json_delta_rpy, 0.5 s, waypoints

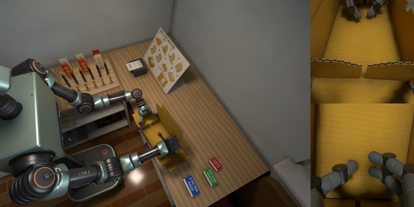R 584 -152 20, 0 29 -96, 94 33 10, 15, tips 0 -15 143, 12 17 146, -12 16 145. L 560 -9 33, 15 -82 -55, -98 -18 -1, 126, tips 0 86 137, 12 -86 139, -12 -79 142. Base. Camera 380 -410 1082, 22 45 -86, 93 -37 4

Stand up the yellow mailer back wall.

{"right": {"position": {"x": -3.2, "y": -0.9, "z": -14.1}, "rotation": {"roll": 0.1, "pitch": 0.8, "yaw": -0.2}, "grip": 0.14, "thumb": {"thumb_x": 0.0, "thumb_y": -2.9, "thumb_z": 2.0}, "index": {"index_x": 0.0, "index_y": -0.3, "index_z": 0.0}, "middle": {"middle_x": 0.0, "middle_y": 1.1, "middle_z": 1.9}}, "left": {"position": {"x": -0.5, "y": -2.7, "z": -2.5}, "rotation": {"roll": 0.0, "pitch": 0.5, "yaw": 0.1}, "thumb": {"thumb_x": 0.0, "thumb_y": -6.0, "thumb_z": 3.9}, "index": {"index_x": 0.0, "index_y": 15.0, "index_z": 6.6}, "middle": {"middle_x": 0.0, "middle_y": 22.3, "middle_z": 8.0}}, "base": {"forward": 0.0, "left": -0.1, "turn_left": 0.0}}
